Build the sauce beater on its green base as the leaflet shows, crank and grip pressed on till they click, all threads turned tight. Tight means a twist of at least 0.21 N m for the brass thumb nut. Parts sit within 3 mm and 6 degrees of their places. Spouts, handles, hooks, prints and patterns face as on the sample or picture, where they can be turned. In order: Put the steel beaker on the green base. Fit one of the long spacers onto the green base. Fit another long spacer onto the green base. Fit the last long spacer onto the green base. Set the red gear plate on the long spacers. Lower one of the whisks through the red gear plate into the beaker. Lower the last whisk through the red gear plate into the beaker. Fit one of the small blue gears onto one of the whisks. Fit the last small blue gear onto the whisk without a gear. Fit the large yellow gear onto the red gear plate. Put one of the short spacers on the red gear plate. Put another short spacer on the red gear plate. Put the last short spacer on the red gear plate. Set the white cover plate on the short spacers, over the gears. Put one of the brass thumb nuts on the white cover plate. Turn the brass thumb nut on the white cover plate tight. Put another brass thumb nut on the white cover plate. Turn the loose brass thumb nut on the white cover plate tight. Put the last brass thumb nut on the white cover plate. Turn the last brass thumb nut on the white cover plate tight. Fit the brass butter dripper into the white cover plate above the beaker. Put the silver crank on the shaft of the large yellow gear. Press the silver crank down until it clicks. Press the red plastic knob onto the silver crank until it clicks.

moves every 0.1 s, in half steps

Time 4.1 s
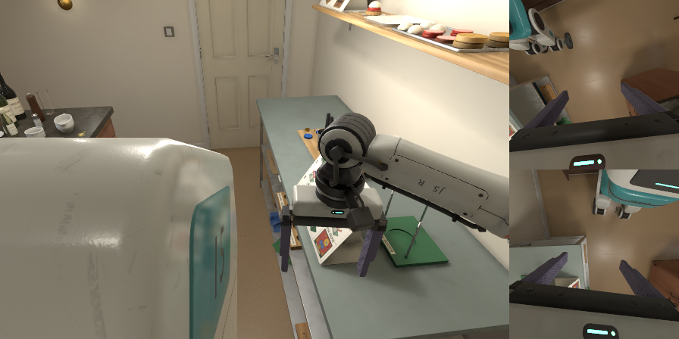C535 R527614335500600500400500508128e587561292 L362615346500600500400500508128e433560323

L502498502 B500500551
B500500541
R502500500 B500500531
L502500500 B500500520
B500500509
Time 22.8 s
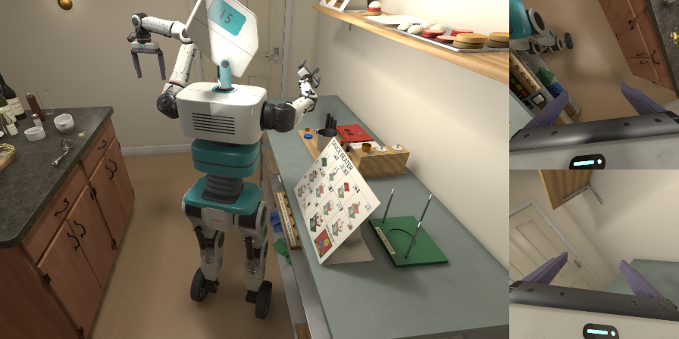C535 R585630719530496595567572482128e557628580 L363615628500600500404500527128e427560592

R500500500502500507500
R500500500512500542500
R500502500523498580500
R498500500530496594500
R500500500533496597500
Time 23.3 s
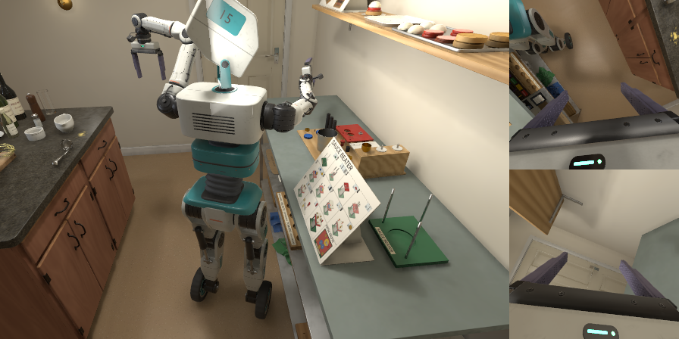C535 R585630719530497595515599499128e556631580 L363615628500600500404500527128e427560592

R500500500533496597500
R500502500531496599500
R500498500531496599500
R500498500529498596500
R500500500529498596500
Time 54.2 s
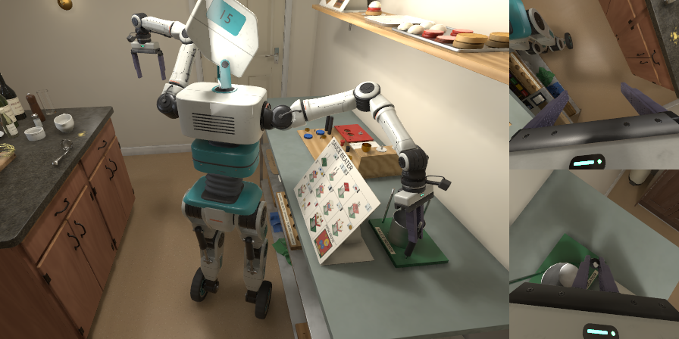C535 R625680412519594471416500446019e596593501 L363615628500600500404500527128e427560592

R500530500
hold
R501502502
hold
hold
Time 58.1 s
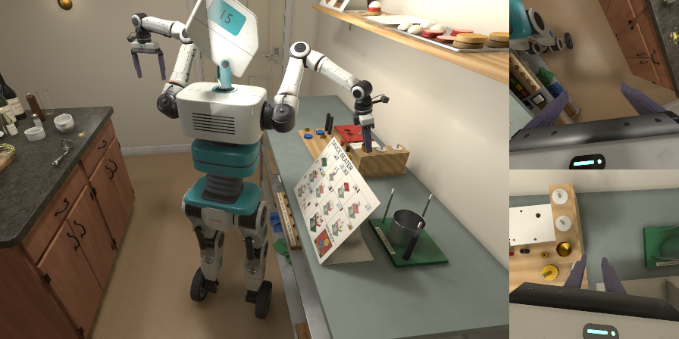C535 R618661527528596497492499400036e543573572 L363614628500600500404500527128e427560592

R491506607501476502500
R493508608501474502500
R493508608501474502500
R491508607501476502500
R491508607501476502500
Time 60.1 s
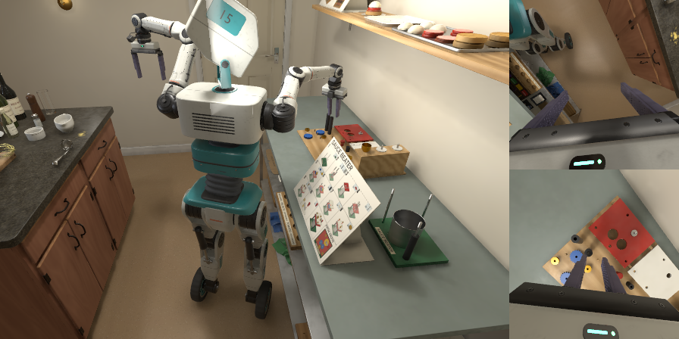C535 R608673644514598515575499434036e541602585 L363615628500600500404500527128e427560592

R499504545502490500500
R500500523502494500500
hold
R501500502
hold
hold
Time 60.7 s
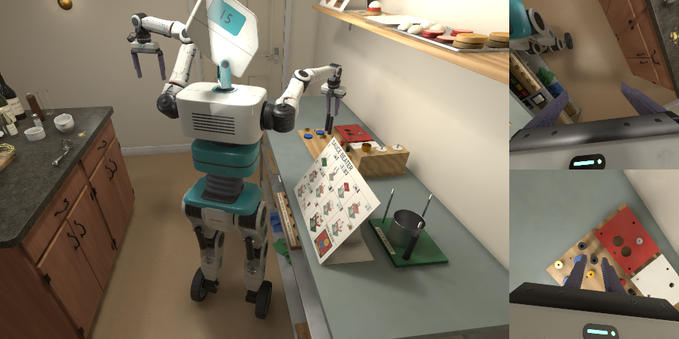C535 R608674649513598516578500437036e547605584 L363615628500600500404500527128e427560592

R502514499
R502530499
R502544499
R500548498
R500544500
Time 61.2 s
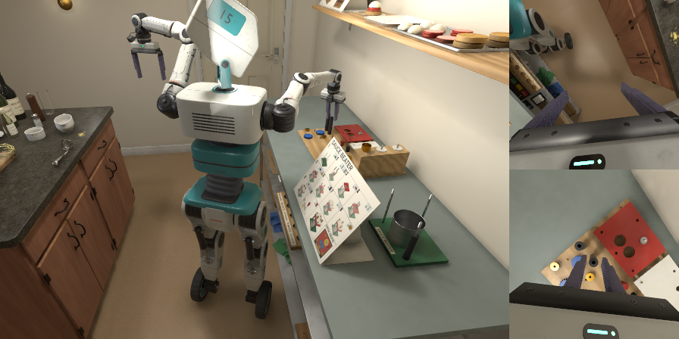C535 R609682648513598516578500437036e547609585 L363615628500600500404500527128e427560592

R500534502
R502518500
R500506498
hold
hold
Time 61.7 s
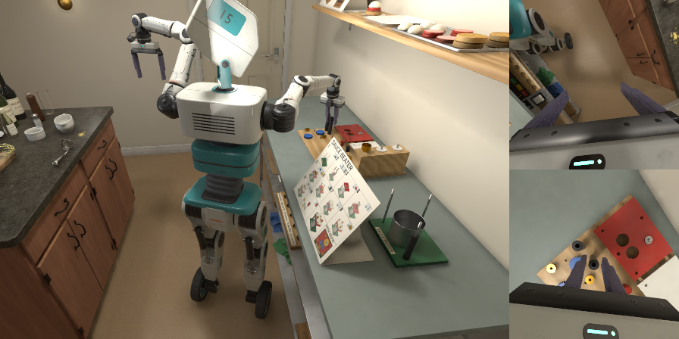C535 R609687648513598516578500437036e547612585 L363614628500600500404500527128e427560592

hold
hold
R500500500500500500464
hold
hold
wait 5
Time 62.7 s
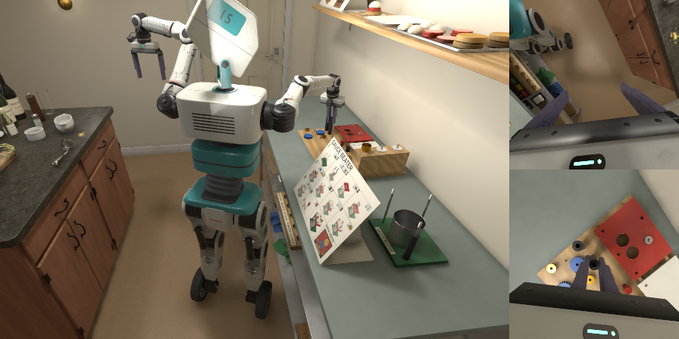C535 R609687648513598516578500437021e547612585 L363615628500600500404500527128e427560592

R500484500
R500464498
R500450484500502500500
R503446464500504500500
R502456436500506500500e452442502
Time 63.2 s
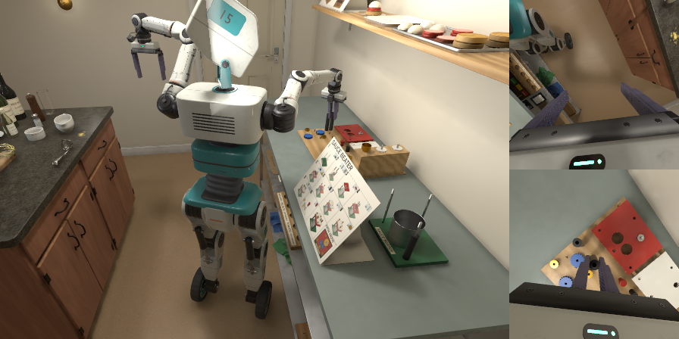C535 R609678644513598516577500436021e543605585 L363615628500600500404500527128e427560592

R502466410500508500500
R503472398498510500500
R504472396498510500500
R504472396498510501500
R504472394498510501500
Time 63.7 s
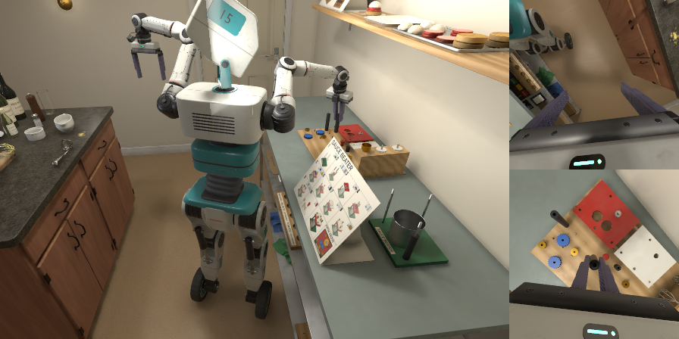C535 R610669617515598516571500429021e529590583 L363615628500600500404500527128e427560592

R506472394498510501500
R506472396498510500500
R506472396498510500500e495460480
R504472396498510500500
R506472396498510501500
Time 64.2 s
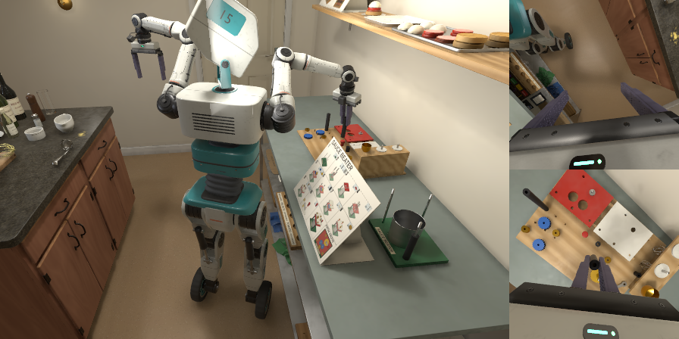C535 R611661588517598514564500423021e526579578 L363615628500600500404500527128e427560592

R506472396500510502500
R506474396500510500500
R504474396498510500500
R504474396498510500500
R504478394498510500500
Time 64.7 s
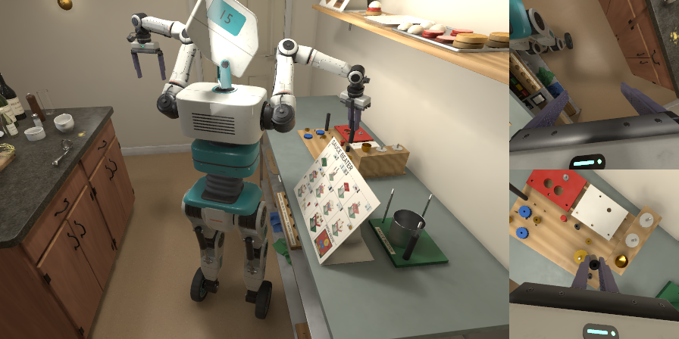C535 R612654559518598512557500417021e530570572 L363615628500600500404500527128e427560592

R506480394498510501500e533466467
R506482394500510502500
R504484394500510500500
R504486394498510500500
R504484394498510500500
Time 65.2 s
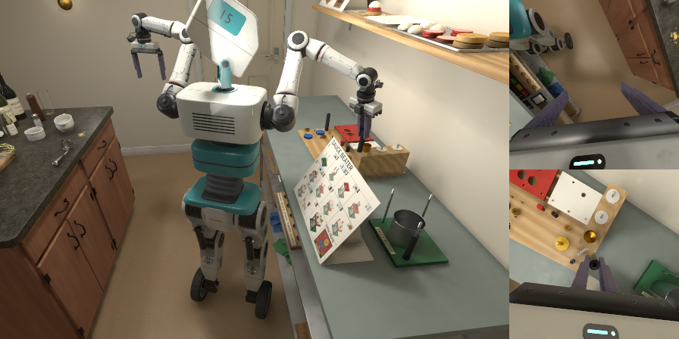C535 R613649529518598511549501413021e541561561 L363615628500600500404500527128e427560592

R504486394498510500500
R504486394498510500500
R504486394498510500500
R504486394498510500500
R506486394500512500500
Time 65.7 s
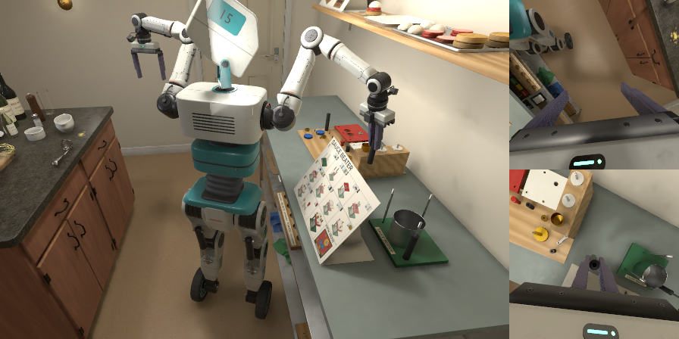C535 R614645500519598509540500408021e553555546 L363615628500600500404500527128e427560592

R504486394500512500500
R504486394498510500500
R504484394498510500500
R504486394498510500500e550514442
R505488400498510500500e563532456
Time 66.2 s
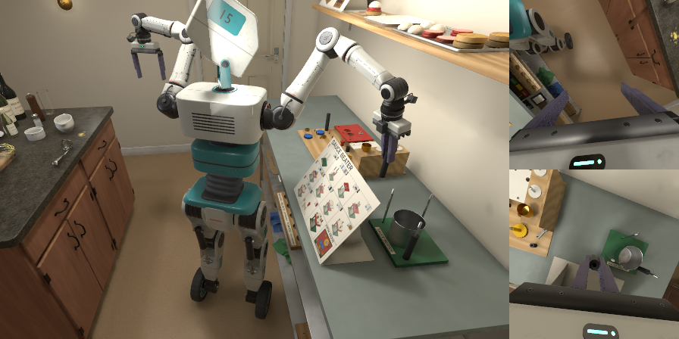C535 R615641470520598507531501405021e566554528 L363615628500600500404500527128e427560592

R504488410498508500500e558534457
R504494437498506500500e541526469
R503502466e525518484
R501502486e512510495
R499500496
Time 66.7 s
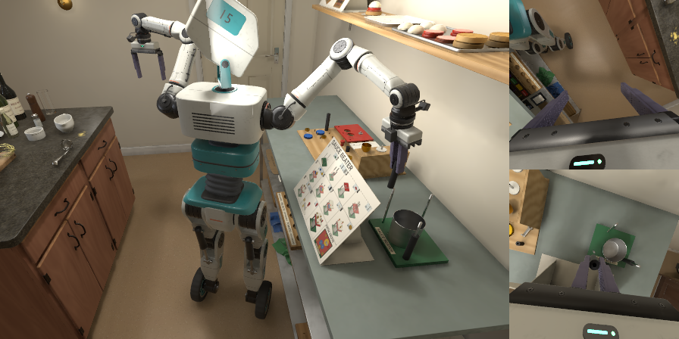C535 R616640455520598505526500403021e576561520 L363615628500600500404500527128e427560592

hold
R500500500
hold
hold
R511504505
R521508507
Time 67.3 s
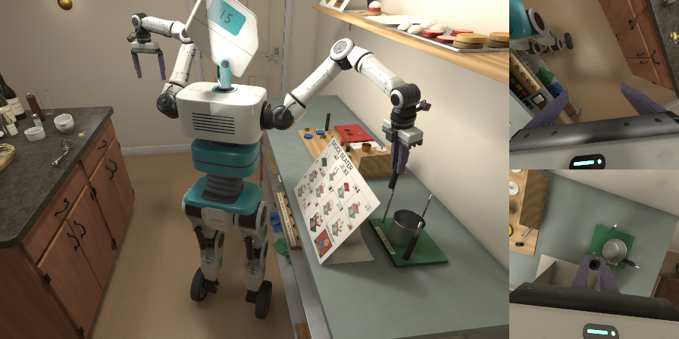C535 R618640455520598505526500403021e576561520 L363615628500600500404500527128e427560592

R521512505
R516514504
R508514502
R502512500
hold
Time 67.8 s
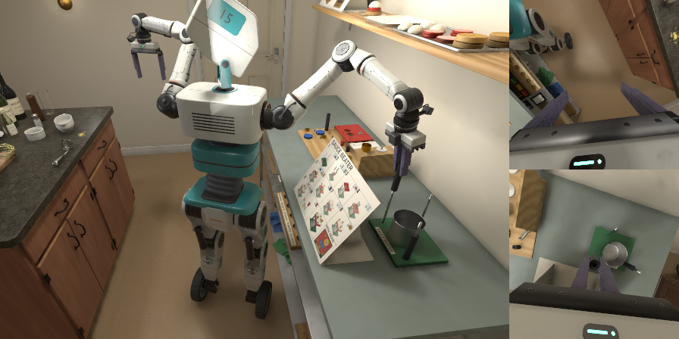C535 R621644456520598505526500403021e578563520 L363614628500600500404500527128e427560592

hold
hold
R500510502
R500520502
R500524500
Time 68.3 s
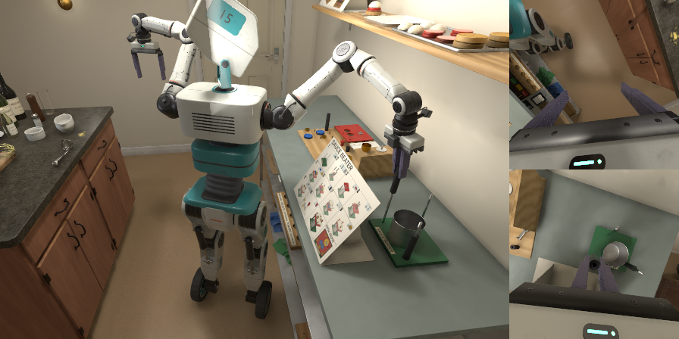C535 R620646456520598505526500403021e578563520 L363615628500600500404500527128e427560592

R500522500
R500514500
hold
hold
hold
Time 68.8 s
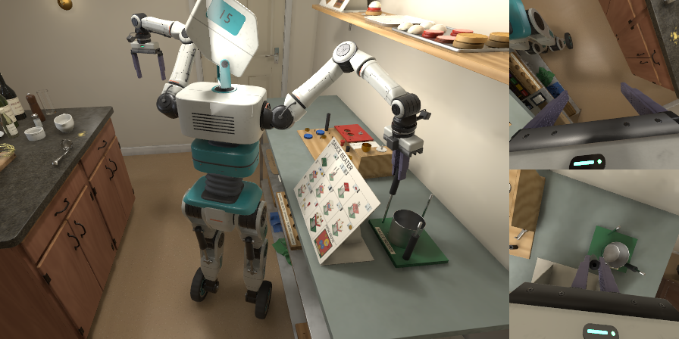C535 R620648456521598505526499404021e578564520 L363615628500600500404500527128e427560592

R502506500
R504502501
R500500500
R496500501
R499502498
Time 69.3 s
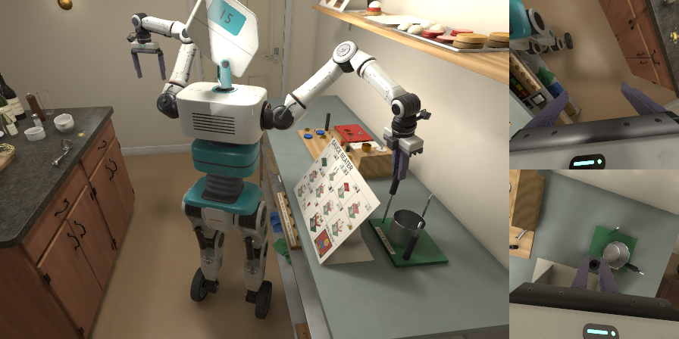C535 R620648456521598505526499403021e578563520 L363615628500600500404500527128e427560592

R503502497
R504502501
R500500506
R498498501
R497498495
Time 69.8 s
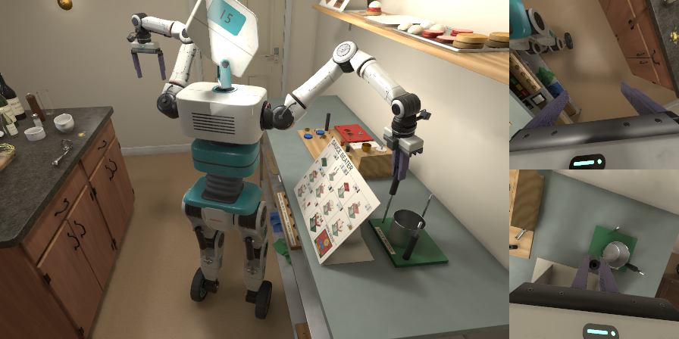C535 R620648456520598505526499403021e578564520 L363615628500600500404500527128e427560592

R499500496
R502502500
R501504502
R500504502
hold
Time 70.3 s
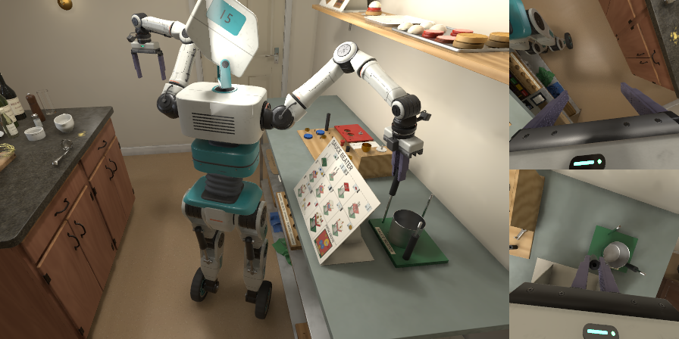C535 R620649456520598505526500403021e579564520 L363615628500600500404500527128e427560592

hold
R500500500
hold
R500502500
R500518500
R500538500
R500562500
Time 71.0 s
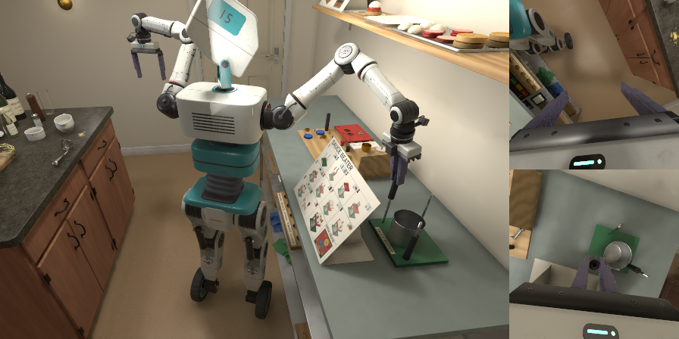C535 R620655456520598505526500404021e580565519 L363615628500600500404500527128e427560592

R501584502e533538494
R502592500e537546493
R500592500
R500582502
R500570500
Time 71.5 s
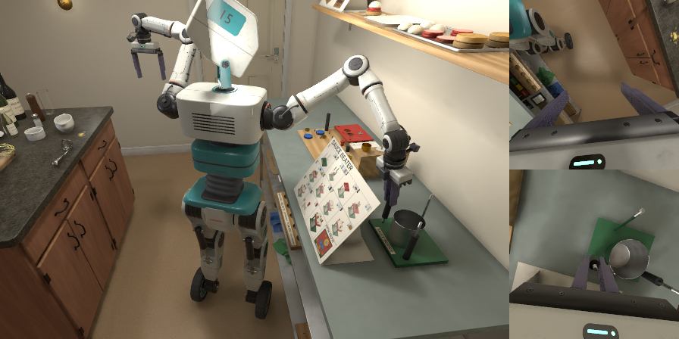C535 R620679456520598505526500403021e587574515 L363614628500600500404500527128e427560592

R500548500e516522485
R500528500e513520497
R500512500
hold
hold
R500500500500502500512
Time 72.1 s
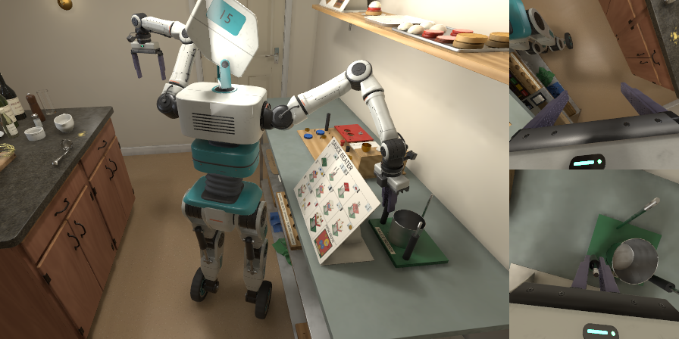C535 R620685456520598505526500403021e590578513 L363615628500600500404500527128e427560592

hold
hold
hold
hold
hold
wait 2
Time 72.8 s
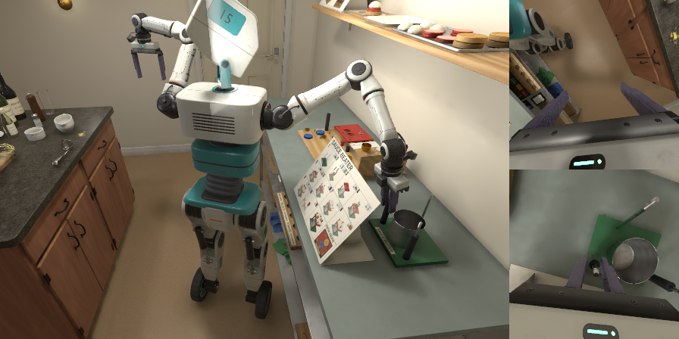C535 R620685456520598505525500403033e590577513 L363615628500600500404500527128e427560592

R500484500500500500503
R500464500
R500436502
R500414506500498500500
R499406518500496500500
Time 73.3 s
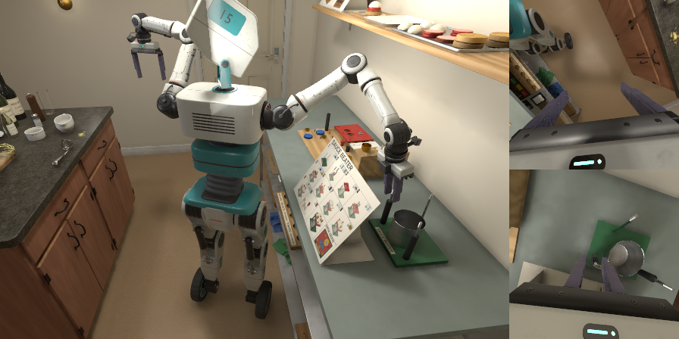C535 R620669457521598505526499404036e586573518 L363614628500600500404500527128e427560592

R497414534502494500500
R495442559502492499500
R495468585503488497500
R491486601501486496500
R492502605503484497500
